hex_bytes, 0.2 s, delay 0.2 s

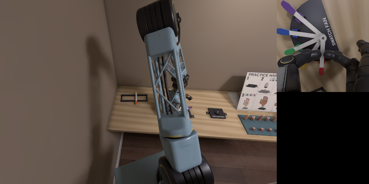R 273 818 587, 5 99 -10, -51 -6 -86, 5, tips 0 -16 158, 30 99 174, 0 12 160, -30 100 174. Camera 869, 0 74 68, 100 0 0

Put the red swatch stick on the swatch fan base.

7FB7F7852800800800FFF800800800800800800800800800800800800
